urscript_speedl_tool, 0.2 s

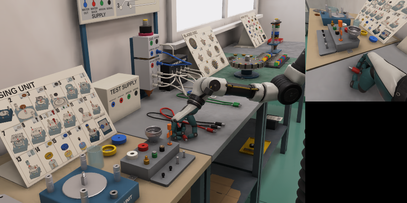R 97 552 1082, 7 91 -40, -98 0 -18, 12, tips 17 27 106, 17 67 108, 6 43 74, -10 40 66, -21 39 60. Base. Camera 548, -1 34 94, 100 4 0

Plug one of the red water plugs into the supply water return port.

speedl(in_tool([-0.001, 0.001, -0.007, 0.00, 0.00, 0.00]), a=5)
rq_move(232)
set_thumb([0.001, 0.022, -0.001])
set_index([0.000, -0.017, 0.002])
set_middle([0.000, 0.000, 0.000])
set_ring([0.000, 0.000, 0.000])
set_little([0.000, 0.000, 0.000])
set_base([0.000, 0.000, 0.00])
